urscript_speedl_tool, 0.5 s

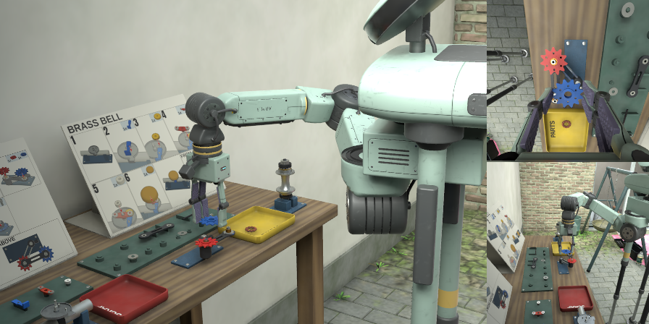R -98 584 1448, -1 100 1, -80 -1 60, 50. Camera 675, -1 30 95, 100 4 0

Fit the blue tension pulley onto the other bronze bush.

speedl(in_tool([-0.039, -0.039, 0.031, 0.00, 0.00, 0.00]), a=5)
rq_move(161)
